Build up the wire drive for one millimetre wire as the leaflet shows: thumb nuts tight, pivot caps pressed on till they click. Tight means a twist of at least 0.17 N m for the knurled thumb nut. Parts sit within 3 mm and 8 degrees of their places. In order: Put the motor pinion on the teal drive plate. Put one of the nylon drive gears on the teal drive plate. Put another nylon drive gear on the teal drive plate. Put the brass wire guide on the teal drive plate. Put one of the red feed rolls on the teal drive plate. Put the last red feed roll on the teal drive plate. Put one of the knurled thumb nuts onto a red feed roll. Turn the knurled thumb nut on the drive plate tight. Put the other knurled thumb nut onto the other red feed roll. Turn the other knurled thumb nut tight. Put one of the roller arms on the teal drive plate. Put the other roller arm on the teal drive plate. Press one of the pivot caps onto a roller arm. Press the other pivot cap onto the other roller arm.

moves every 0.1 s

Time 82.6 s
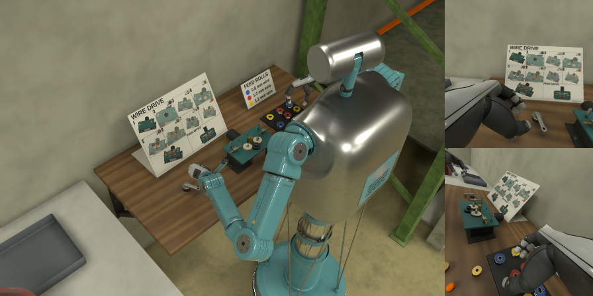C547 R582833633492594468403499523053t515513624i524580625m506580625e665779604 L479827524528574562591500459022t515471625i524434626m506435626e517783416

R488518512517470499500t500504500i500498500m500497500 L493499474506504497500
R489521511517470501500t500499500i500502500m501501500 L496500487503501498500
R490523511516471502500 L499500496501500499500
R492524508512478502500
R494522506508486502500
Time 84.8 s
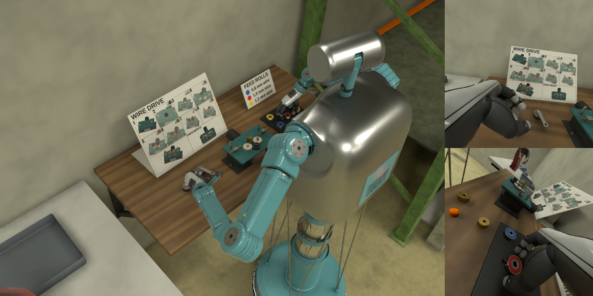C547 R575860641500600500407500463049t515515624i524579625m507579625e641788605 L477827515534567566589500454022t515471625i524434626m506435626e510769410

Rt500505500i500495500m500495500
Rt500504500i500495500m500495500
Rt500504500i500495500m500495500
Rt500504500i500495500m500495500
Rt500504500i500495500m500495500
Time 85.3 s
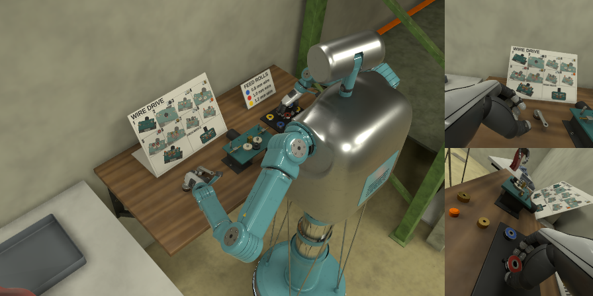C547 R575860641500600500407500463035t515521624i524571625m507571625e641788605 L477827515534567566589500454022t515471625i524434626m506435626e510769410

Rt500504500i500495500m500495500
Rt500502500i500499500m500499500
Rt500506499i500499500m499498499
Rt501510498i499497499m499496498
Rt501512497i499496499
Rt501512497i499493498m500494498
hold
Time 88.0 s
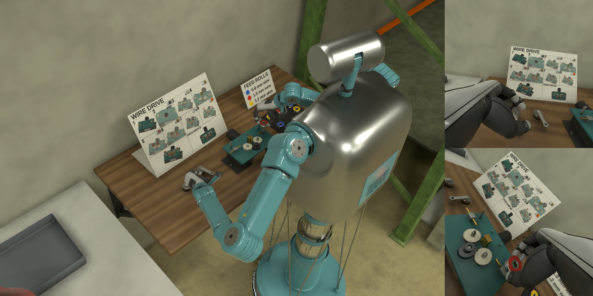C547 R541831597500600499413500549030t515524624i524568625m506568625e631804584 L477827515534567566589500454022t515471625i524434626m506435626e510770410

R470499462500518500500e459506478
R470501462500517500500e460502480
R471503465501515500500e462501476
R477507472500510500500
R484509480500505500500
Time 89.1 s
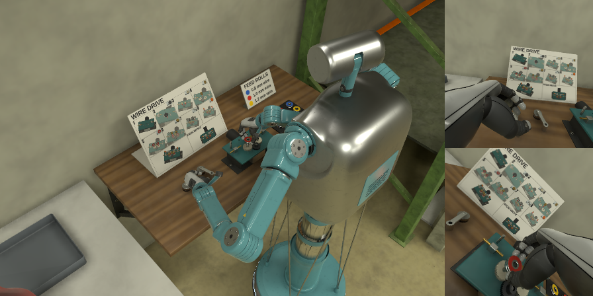C547 R523834574500600499433500574030t515524624i524568625m506568625e610806569 L477827515534567566589500454022t515471625i524434626m506435626e510770410

R500502500
R500504500501501500500
R500506500
R500506500500500500500t502512498
R500505500
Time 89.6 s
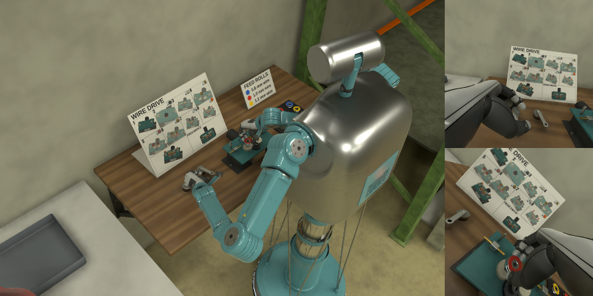C547 R523837574500600500433500575030t515524624i524568625m506568625e610806568 L477827515534567566589500454022t515471625i524434626m506435626e510770410

R500505500
R500505500
R500505500
R500505500
R500506500
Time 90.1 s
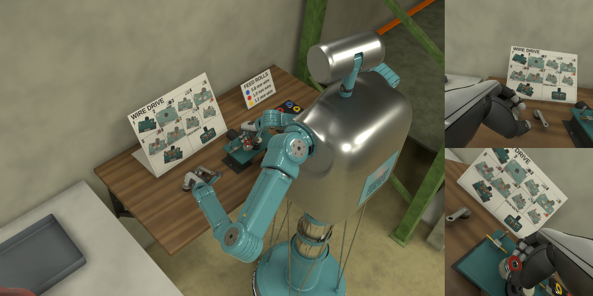C547 R523839574500600500433500575030t516524625i524568625m506568625e611807568 L477827515534567566589500454022t515471625i524434626m506435626e510770410

R500506500
R500505500
R500505500
R500505500
R500504500
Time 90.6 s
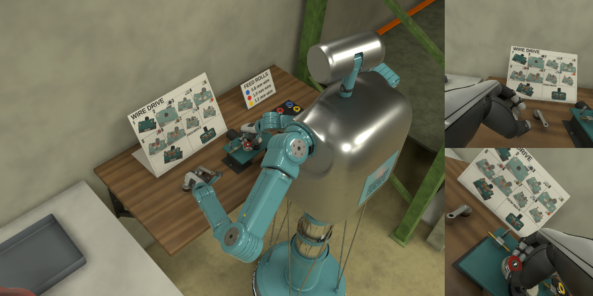C547 R523842574500600500433500575030t516524625i524568625m506568625e612807567 L477827515534567566589500454022t515471625i524434626m506435626e510770410

hold
R500500500
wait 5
Rt500509498i499496499m500496499
Rt500503500i500498500m500499500
Rt500499500i500501500m500501500
Rt500499500i500501500m500501500
Rt500498500i500502500m500502500
Rt500498500i500503500m500503500
Rt500495500i500505500m500506500
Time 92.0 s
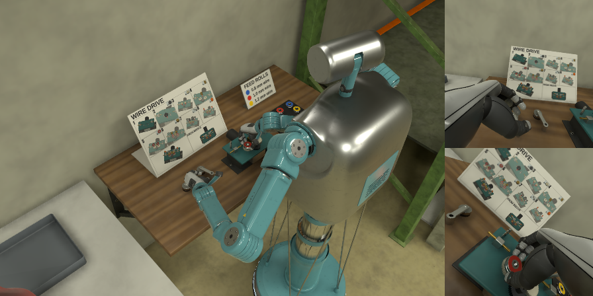C547 R523842574500600500433500575035t515521625i524571625m506571625e612807567 L477827515534567566589500454022t515471625i524434626m506435626e510770410

Rt500496500
Rt500498500m500503500
hold
hold
hold
R500488499t500496500i500504500m500504500
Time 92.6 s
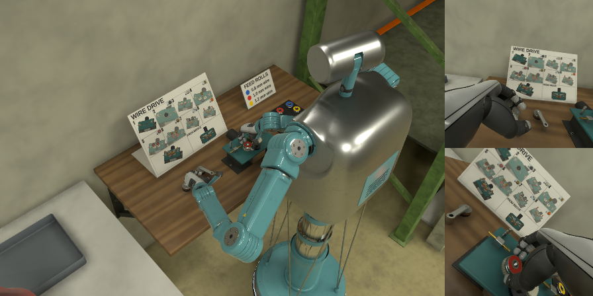C547 R523842574500600500433500575043t515518625i524575625m506576625e612807567 L477827515534567566589500454022t515471625i524434626m506435626e510770410

R502476502
R508473514500502500500i500504500
R516478528500505500500
R523486539500507499500
R527494544500508499500
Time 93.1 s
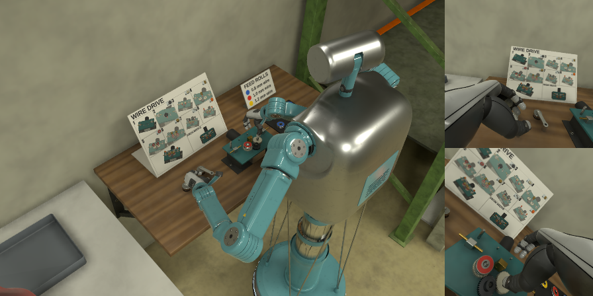C547 R531831587500600500439500579051t515514625i524579625m506579626e614806572 L477827515534567566589500454022t515471625i524434626m506435626e510770410

R528499546500508500500e524496525
R528500546500509500500e524494526
R528501547500510500500e522495521
R528502546500511500500e520496515
R528504546501511500500
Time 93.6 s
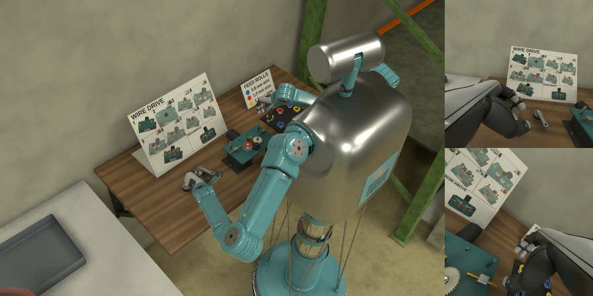C547 R545832611500600500454500589051t515514625i524579625m506579626e626804583 L477827515534567566589500454022t515471625i524434626m506435626e510770410

R528507546501511500500
R529511546500511499500
R528513545500510499500
R527515544500510500500
R526517543500509500500
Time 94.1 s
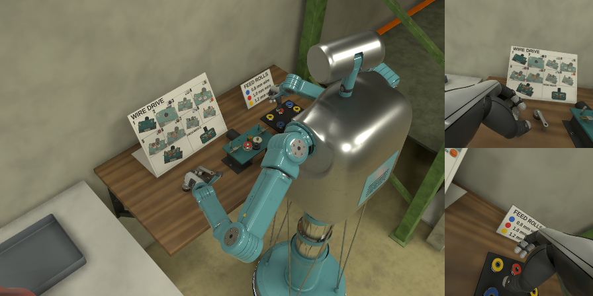C547 R557837633500600499469501595051t515514625i524579625m506579626e634802588 L477827515534567566589500454022t515471625i524434626m506435626e510770410

R525519540501508500500e511494509
R522521535501506500500
R516521526501504500500
R509520515500502500500
R504512507
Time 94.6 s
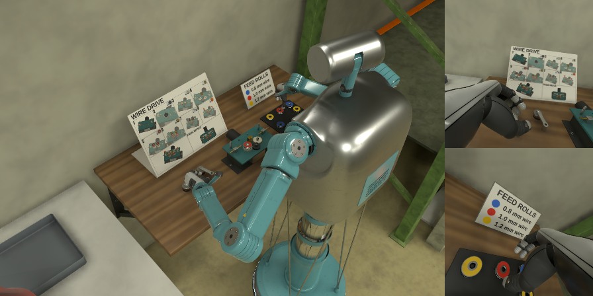C547 R567848649501600499479501598051t515514625i524579625m506579626e637800591 L477827515534567566589500454022t515471625i524434626m506435626e510770410

hold
R501500500501501500500
hold
R500500499500500500500
hold
R499502500
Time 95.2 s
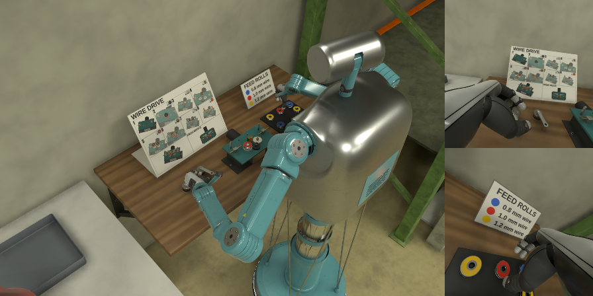C547 R567849649500600500479500598051t515514625i524579625m506579626e637800591 L477827515534567566589500454022t515471625i524434626m506435626e510770410

R499508500
R499515500
R499520500
R499522500
R499519500
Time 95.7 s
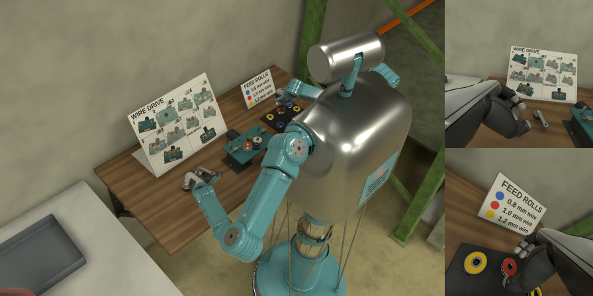C547 R567856650500600500479500598051t515514625i524579625m506579626e635801589 L477827515534567566589500454022t515471625i524434626m506435626e510770410

R500514500
R500508500500500501500
hold
hold
Rt500505500i500497500m500497500
Rt500507500i500495500m500495500
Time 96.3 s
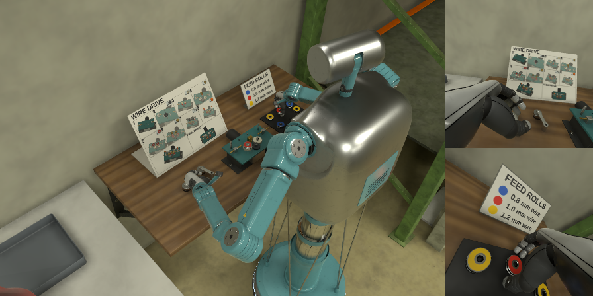C547 R567860650500600500479500598051t515514625i524579625m506579625e635802589 L477827515534567566589500454022t515471625i524434626m506435626e510770410

Ri500495500
Rt500506500i500495500m500495500
Rt500506499i500495500m500495500
Rt500506499i500495500m500495500
Rt500506500i500495500m500495500
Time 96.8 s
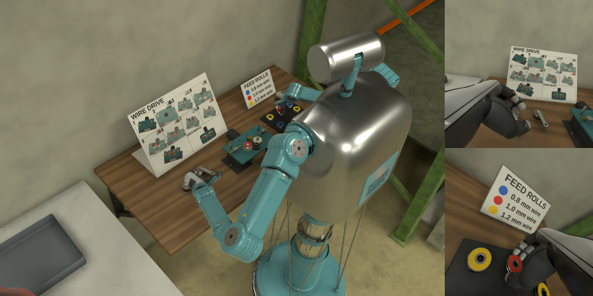C547 R567860650500600500479500598034t515522624i524571625m506571625e635802589 L477827515534567566589500454022t515471625i524434626m506435626e510770410

Rt500499500i500495500m500495500
Rt500501500i500499500m500499500
Rt500505499i499498499m500498499
Rt501511498i499497499m500498499
Rt501512497i499496499m500496498
Rt501512497i499495499m500495498
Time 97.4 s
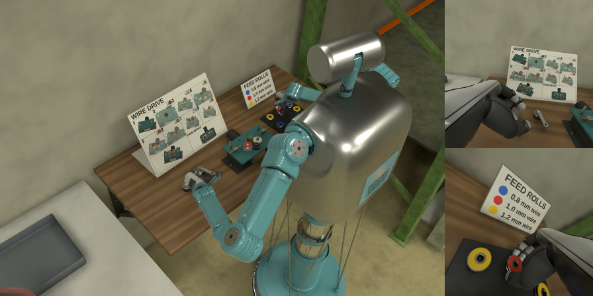C547 R567860650500600500479500598031t515523624i524569625m506569625e635802589 L477827515534567566589500454022t515471625i524434626m506435626e510770410

Rt501511498
Ri500494499
hold
hold
hold
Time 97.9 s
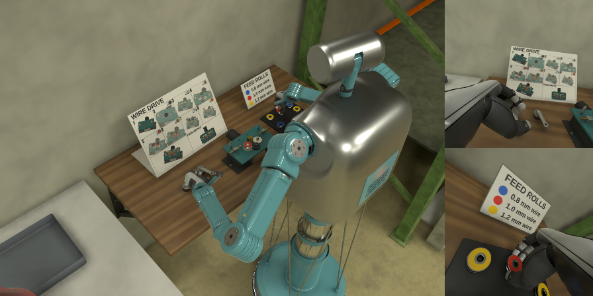C547 R567860650500600500479500598031t515524624i524569625m506569625e635802589 L477827515534567566589500454022t515471625i524434626m506435626e510770410

R499489499500499500500
R498477497
R493468487500496500500
R487466475500494500500e506499501
R482469465500492500500
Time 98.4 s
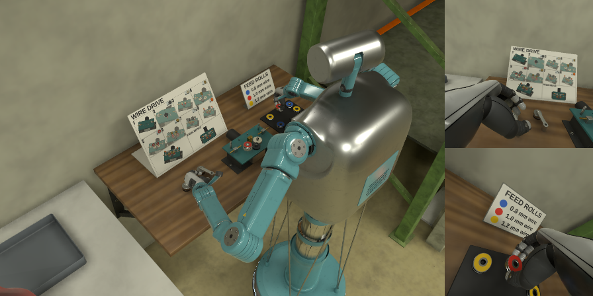C547 R564849644500600500474500597031t515524624i524569625m506569625e637801589 L477827515534567566589500454022t515471625i524434626m506435626e510770410

R479473460500490500500
R478476458499489499500
R478477458499488499500
R478479457500488500500
R477482456500488500500
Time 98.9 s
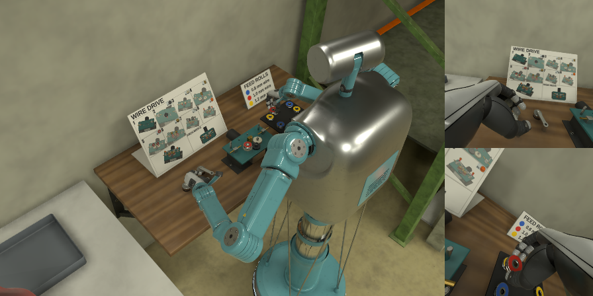C547 R553836622500600500456500590031t515524624i524569625m506569625e635803586 L477827515534567566589500454022t515471625i524434626m506435626e510770410

R477486455499488500500e487503494
R476489455499489500500e485503494
R476494454500489500500
R476497454500490500500
R478500456499491500500
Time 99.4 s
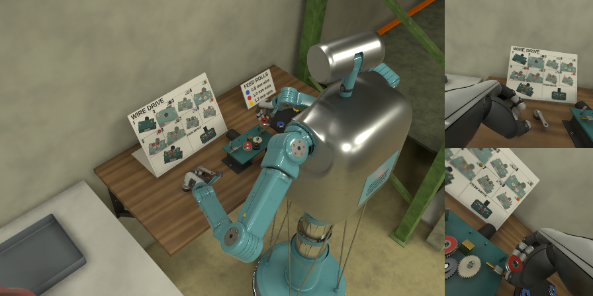C547 R542831598500600500439500579031t515524624i524569625m506569625e627805581 L477827515534567566589500454022t515471625i524434626m506435626e510770410

R480503461499493500500
R484508470499495500500
R489510479500497500500
R495507489
hold
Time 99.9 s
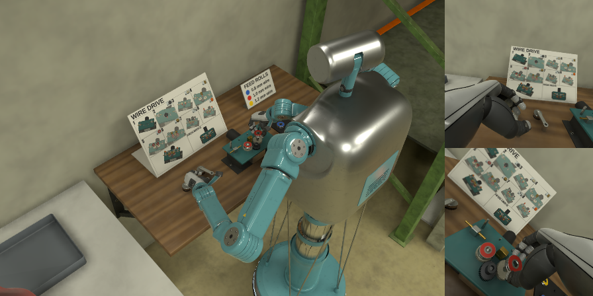C547 R535834584500600500433500574031t515524624i524569625m506569625e621807574 L477827515534567566589500454022t515471625i524434626m506435626e510770410

hold
hold
R500501501
R500501501500501501500
R500502501
R500504501
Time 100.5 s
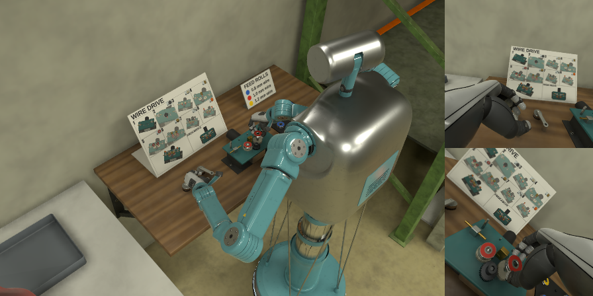C547 R535835584499600500433500575031t515524624i524569625m506569625e622807574 L477827515534567566589500454022t515471625i524434626m506435626e510770410

R501505500
R501505500
R500505500
R499505500
R500505500
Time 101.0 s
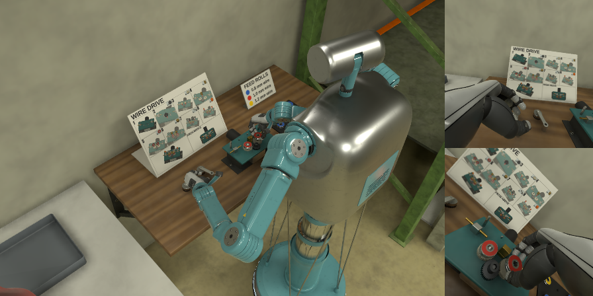C547 R535838584499600500433500575031t515524624i524569625m506569625e622808574 L477827515534567566589500454022t515471625i524434626m506435626e510770410

R500505500
R500505500
R500505500
R500505500
R500505500
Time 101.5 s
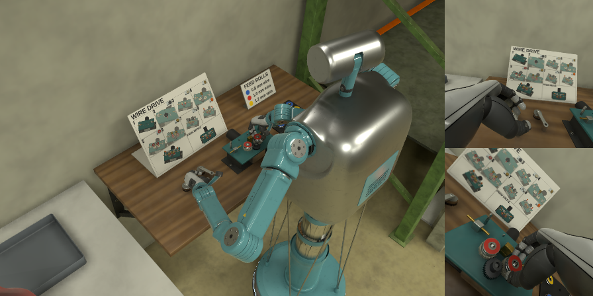C547 R535841584499600500433500575031t515524624i524569625m506569625e623808573 L477827515534567566589500454022t515471625i524434626m506435626e510770410

R500505500
R500505500
R500504500
hold
R500500500
hold
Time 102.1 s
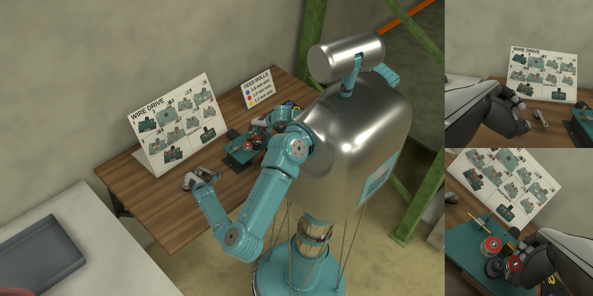C547 R535842584499600500433500575031t515523624i524569625m506569625e623808573 L477827515534567566589500454022t515471625i524434626m506435626e510770410

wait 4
Rt501508498i499496499m500497499
Rt500503500i500499500m500499500
Rt500499500i500501500m500501500
Rt500499500i500501500m500501500
Rt500498500i500502500m500502500
Rt500498500i500503500m500502500
Rt500496500i500505500m500504500
Rt500497500
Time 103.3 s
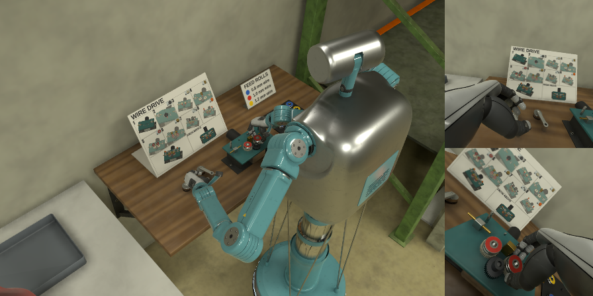C547 R535842584499600500433500575039t515519625i525574626m506573625e623808573 L477827515534567566589500454022t515471625i524434626m506435626e510770410

Rm500503500
Ri499501500
hold
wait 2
R500491500
R500481500
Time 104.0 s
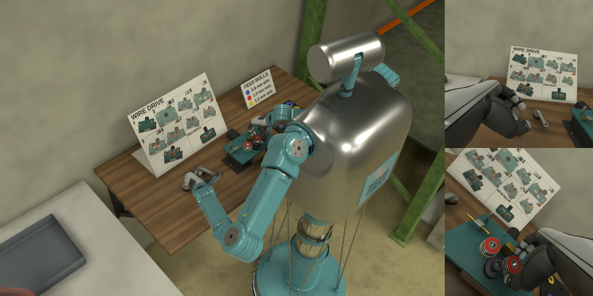C547 R535840584499600500433500575042t515518624i524575626m506575625e623808573 L477827515534567566589500454022t515471625i524434626m506435626e510770410

R500475500
R500476500
R500485500
hold
R500499500
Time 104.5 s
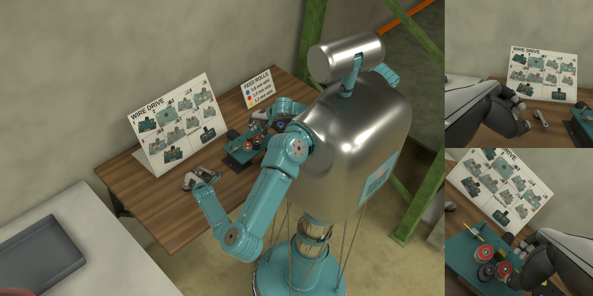C547 R535832584499600500433500575042t515518624i524575626m506575625e621807574 L477827515534567566589500454022t515471625i524434626m506435626e510770410

hold
hold
Rt500499500i500502500m500499500
Rt500493501i499509501m499491497
Rt500482501i496520501m499477480
Rt500474499i495525499m499471461
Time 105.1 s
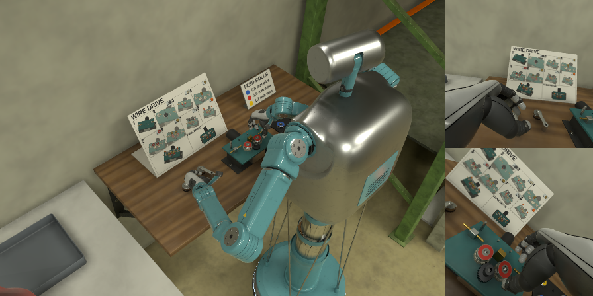C547 R535832584499600500433500575052t515507626i521590627m506558614e621807574 L477827515534567566589500454022t515471625i524434626m506435626e510770410

Rt500476497i494520497m500479455
Rt500485497i498512497m500491471
Ri496505498m501498486
Ri498502499
hold
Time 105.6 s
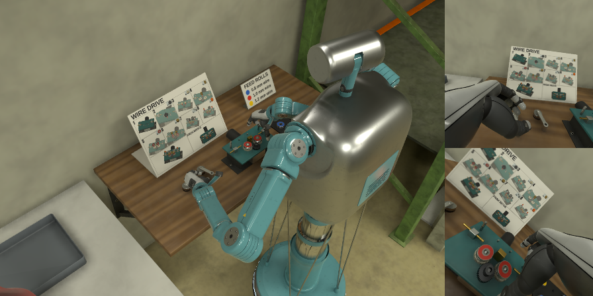C547 R535832584499600500433500575072t515488623i516606624m506543575e621807574 L477827515534567566589500454022t515471625i524434626m506435626e510770410

R503500500500498500500t500509502i499491502
R513499502500493500500t500515502i499486502
R526498504500486500500t500517501i499483501
R538498506500476500500t500512500i500488500
R544499507500469500500t500510500i500489500
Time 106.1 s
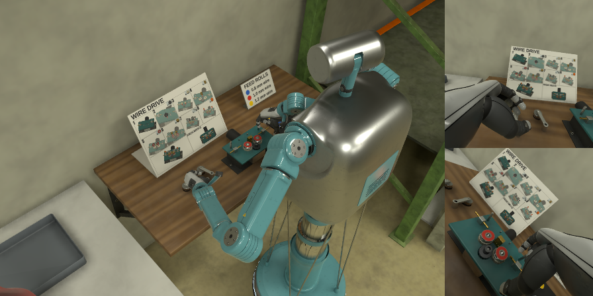C547 R544831586499600500420500560046t515505624i515588625m506543575e633806580 L477827515534567566589500454022t515471625i524434626m506435626e510769410

R545500507500466500500t500512500i500488500e563472538
R543501506499465500500t500513500i500488500
R541503506499464499500t500504500i500498500m500500499
R541506505499464499500t501507499i501495499m500500497
R540511506499464500500t500501500i500497500m500500499
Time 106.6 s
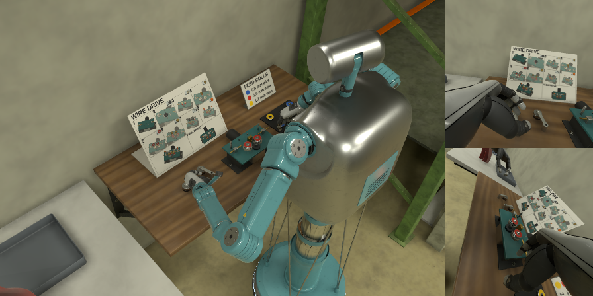C547 R569833589500600500400500494027t515518624i515576625m506543573e662787598 L477827515534567566589500454022t515471625i524434626m506435626e510770410

R539517507499465500500t500503500m500500501
R534526507500468500500m500500501
R527533505500472500500t501506499i501494499m500500499
R517532503499480500500t500501500i500498500m500501500
R509526502500489500500i500501500m500500501
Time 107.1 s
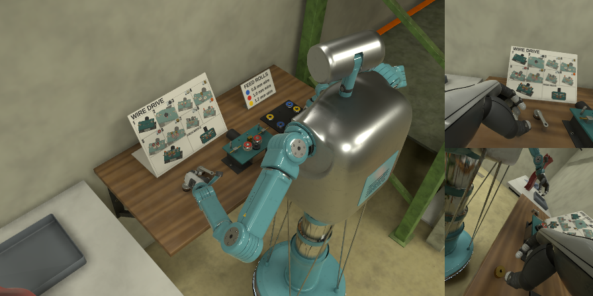C547 R582846592500600500413500450020t516522624i516571625m506543573e669776604 L477827515534567566589500454022t515471625i524434626m506435626e510770410

R503514501500496500500i499503501
R501505500
hold
Ri500499500
R500500500
R500505499
R499512499
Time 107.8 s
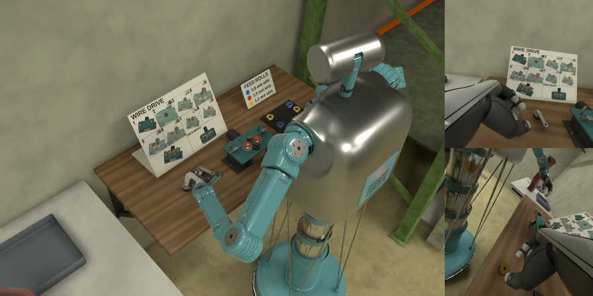C547 R583850592500600500415500447023t515520624i515574626m506543574e668777604 L477827515534567566589500454022t515471625i524434626m506435626e510770410

R498518499500499500500
R499521499
R499520499
R500516499
R500510499
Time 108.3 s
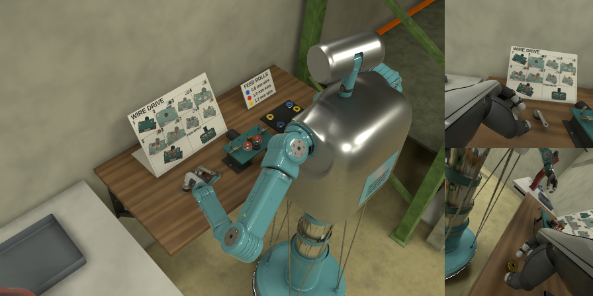C547 R582860592500600500416500446023t515520624i515574626m506543574e665782601 L477827515534567566589500454022t515471625i524434626m506435626e510770410

hold
hold
Rt500501500i500498500
Rt500505500i500493500
hold
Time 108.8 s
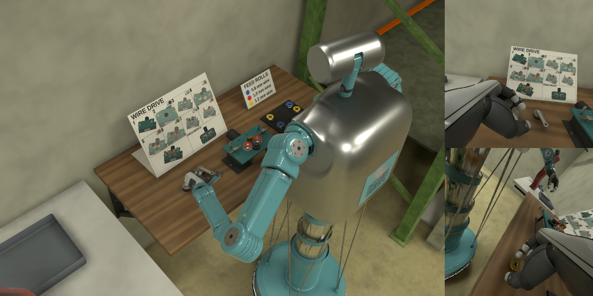C547 R582861592500600500416500447019t515523624i515570626m506543574e665783601 L477827515534567566589500454022t515471625i524434626m506435626e510770410

Rt500505500i500493500
Rt499504500i500493500
Rt500504500i501493500
Rt500504500i501493499
Rt500501500i500496499
